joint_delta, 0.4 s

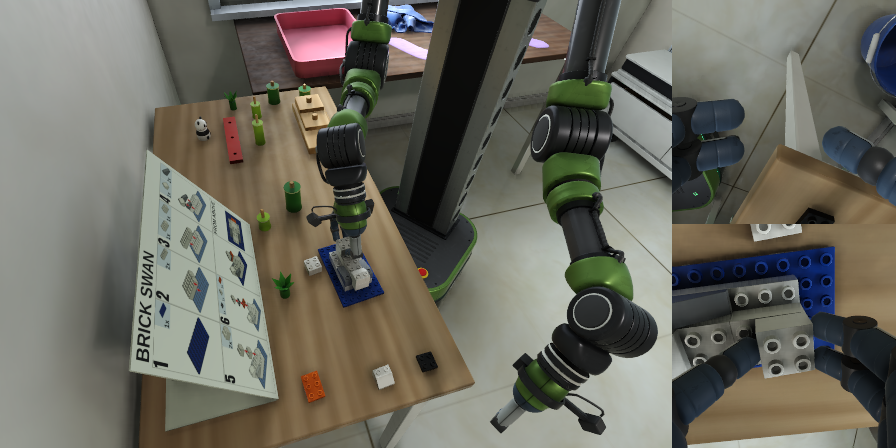R joints -26 23 77 18 -70 147, 579 54 816, -5 -9 -99, -53 -84 11, 29, tips 0 -22 143, 12 24 147, -12 24 147. L joints 27 33 56 29 -61 130, 665 468 797, -2 0 -100, 96 -26 -2, 42, tips 0 30 129, 12 -29 131, -12 -29 131. Torso joints 616. Base. Camera 994 326 1464, -53 -38 -76, -61 80 2

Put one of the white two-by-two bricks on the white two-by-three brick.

R511479570527483497514t500492502i500507499m500507499 L500499502500499500501t500501500i500499500m500500500 B500500500
